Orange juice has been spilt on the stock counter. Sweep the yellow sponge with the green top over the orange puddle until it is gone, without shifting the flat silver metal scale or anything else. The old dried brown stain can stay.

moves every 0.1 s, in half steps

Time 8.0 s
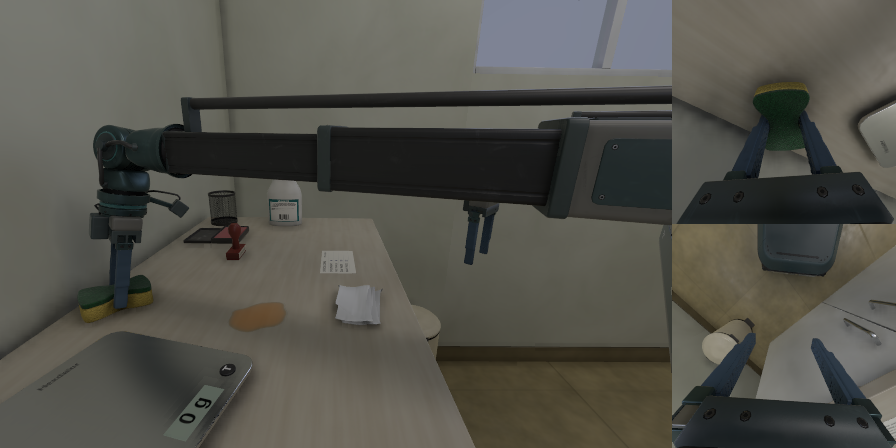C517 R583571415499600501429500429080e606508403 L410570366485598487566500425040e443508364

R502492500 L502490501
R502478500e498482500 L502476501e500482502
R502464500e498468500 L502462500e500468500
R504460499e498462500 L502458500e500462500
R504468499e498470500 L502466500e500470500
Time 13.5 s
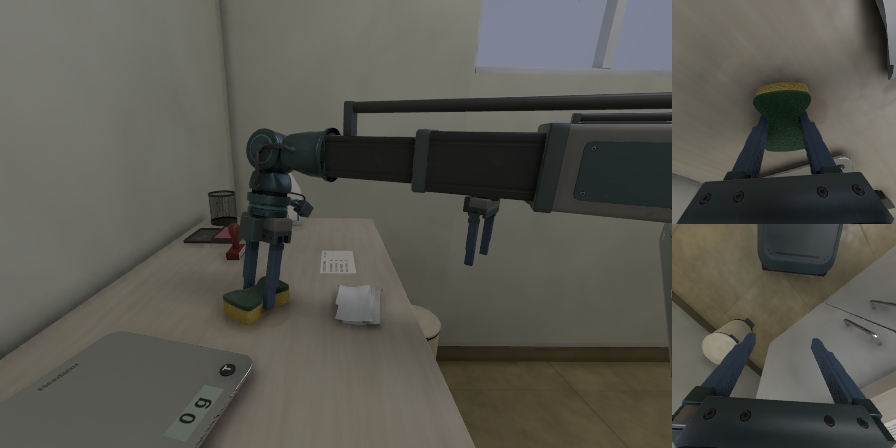C517 R584571415499600501429500429080e606509403 L467570366488598483580500440040e498509363

L455498534
L457498534
L464498528
L474496519
L486496510
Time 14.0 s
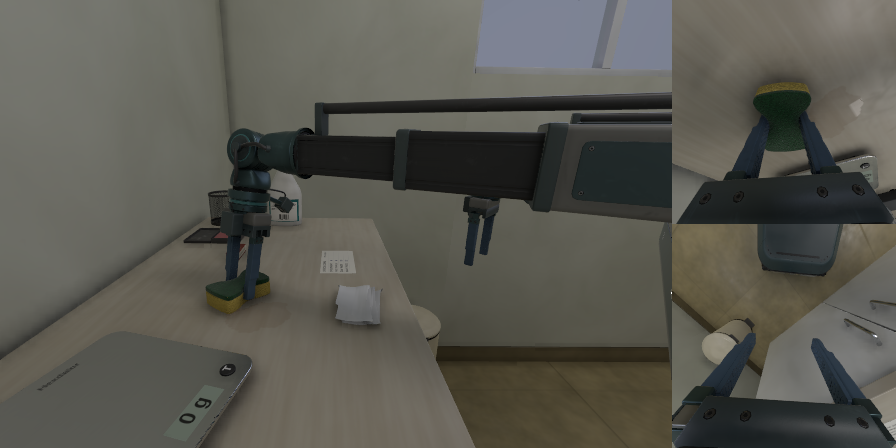C517 R584571415499600501429500429080e606509403 L458570372488598483580500440040e488509370

hold
hold
hold
R502492500 L500492500
R502480500e498482500 L500480500e498482499
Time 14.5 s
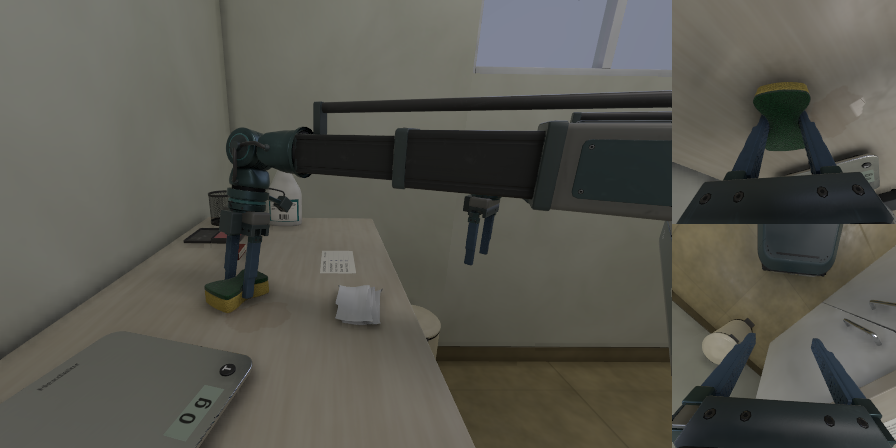C517 R584571415499600501429500429080e606508403 L458569373488598483580500440040e488508371

R502466500e498468500 L500464500e498468499
R502458500e498460500 L502458500e500460500
R502464500e498466500 L502462500e500466500
R502480500e498482500 L502478500e500482500
hold
